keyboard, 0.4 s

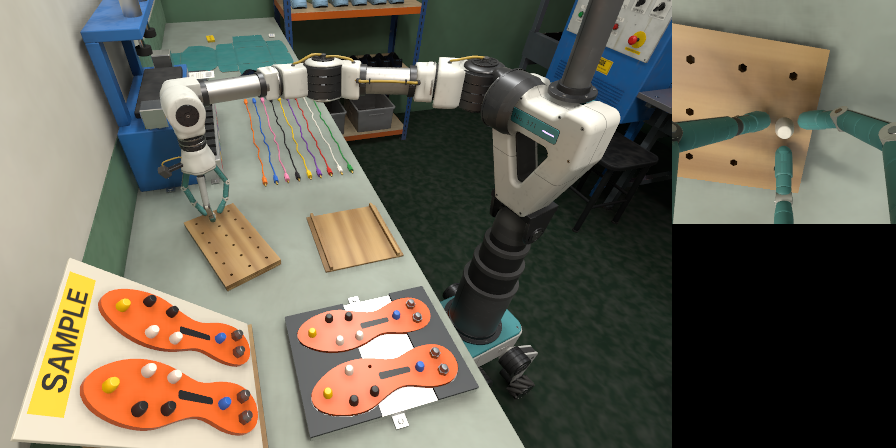R -315 657 754, 1 100 0, -27 1 96, 27, tips 0 -20 199, 17 10 199, -17 10 199. Base. Camera 1529, 1 67 74, 100 -2 0

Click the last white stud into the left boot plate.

> x11 thumb 0 6 0 index -5 -4 0 middle 5 -3 0
